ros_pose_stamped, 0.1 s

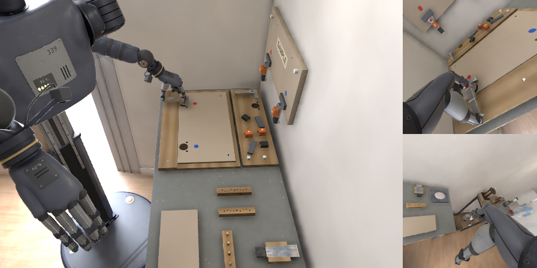R 504 -192 1301, 0 0 -100, 100 0 0, 96, tips 15 -12 123, 21 106 124, 4 106 125, -13 107 122, -28 104 102. L 76 474 914, 0 0 -100, -75 -66 0, 57, tips 15 2 125, 15 -96 127, 6 -44 63, -10 -43 56, -22 -42 51. Base. Camera 847 -263 1783, -44 53 -72, 77 63 -1
right_pose: {position: {x: 0.5041, y: -0.1924, z: 1.3015}, orientation: {x: -0.707, y: -0.707, z: 0.000, w: 0.000}}
right_gripper: {position: 0.0960}
right_thumb: {thumb_x: 0.0149, thumb_y: -0.0120, thumb_z: 0.1231}
right_index: {index_x: 0.0211, index_y: 0.1056, index_z: 0.1242}
right_middle: {middle_x: 0.0039, middle_y: 0.1063, middle_z: 0.1253}
right_ring: {ring_x: -0.0125, ring_y: 0.1067, ring_z: 0.1216}
right_little: {little_x: -0.0282, little_y: 0.1043, little_z: 0.1022}
left_pose: {position: {x: 0.0756, y: 0.4744, z: 0.9142}, orientation: {x: -0.911, y: 0.413, z: 0.000, w: 0.000}}
left_gripper: {position: 0.0573}
left_thumb: {thumb_x: 0.0150, thumb_y: 0.0021, thumb_z: 0.1248}
left_index: {index_x: 0.0152, index_y: -0.0958, index_z: 0.1266}
left_middle: {middle_x: 0.0060, middle_y: -0.0445, middle_z: 0.0632}
left_ring: {ring_x: -0.0102, ring_y: -0.0434, ring_z: 0.0555}
left_little: {little_x: -0.0219, little_y: -0.0416, little_z: 0.0508}
base: {forward: 0.0000, left: 0.0000, turn_left: 0.000}

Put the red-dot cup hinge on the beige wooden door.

right_pose: {position: {x: 0.5042, y: -0.1925, z: 1.3015}, orientation: {x: -0.707, y: -0.707, z: 0.000, w: 0.000}}
left_pose: {position: {x: 0.0758, y: 0.4734, z: 0.9112}, orientation: {x: -0.911, y: 0.413, z: 0.000, w: 0.000}}
left_gripper: {position: 0.0422}
left_thumb: {thumb_x: 0.0151, thumb_y: -0.0142, thumb_z: 0.1263}
left_index: {index_x: 0.0155, index_y: -0.0815, index_z: 0.1285}
left_ring: {ring_x: -0.0104, ring_y: -0.0437, ring_z: 0.0553}
left_little: {little_x: -0.0215, little_y: -0.0415, little_z: 0.0508}
base: {forward: -0.0001, left: 0.0000, turn_left: 0.000}
